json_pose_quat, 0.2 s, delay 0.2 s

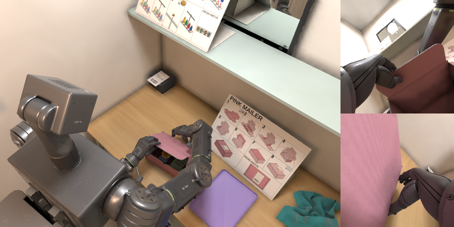R 568 -15 918, 0 5 -100, 8 100 5, 76, tips 9 -5 104, 17 84 106, 4 83 106, -10 84 102, -23 82 89. L 424 8 1049, 89 -23 -40, -41 2 -91, 0, tips 12 -34 104, 17 -43 105, 2 -43 104, -11 -42 102, -25 -43 92. Base. Camera -95 -419 2052, 53 37 -77, 57 -82 0
{"right": {"position": [0.568, -0.015, 0.918], "rotation": [0.000, 0.042, 0.999, 0.025], "gripper": 0.076, "thumb": [0.009, -0.005, 0.104], "index": [0.017, 0.084, 0.106], "middle": [0.004, 0.083, 0.106], "ring": [-0.010, 0.084, 0.102], "little": [-0.023, 0.082, 0.089]}, "left": {"position": [0.424, 0.008, 1.049], "rotation": [0.319, -0.539, 0.640, -0.444], "gripper": 0.000, "thumb": [0.012, -0.034, 0.104], "index": [0.017, -0.043, 0.105], "middle": [0.002, -0.043, 0.104], "ring": [-0.011, -0.042, 0.102], "little": [-0.025, -0.043, 0.092]}, "base": [0.000, 0.000, 0.000]}

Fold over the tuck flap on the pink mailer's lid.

{"right": {"position": [0.565, -0.015, 0.914], "rotation": [-0.001, 0.042, 0.999, 0.025], "thumb": [0.016, -0.005, 0.105], "index": [0.019, 0.083, 0.105], "middle": [0.004, 0.084, 0.105], "little": [-0.023, 0.083, 0.089]}, "left": {"position": [0.431, 0.005, 1.043], "rotation": [0.449, -0.432, 0.545, -0.562], "thumb": [0.015, -0.067, 0.083], "index": [0.016, -0.021, 0.092], "middle": [0.004, -0.035, 0.099], "ring": [-0.010, -0.038, 0.101], "little": [-0.021, -0.039, 0.090]}}
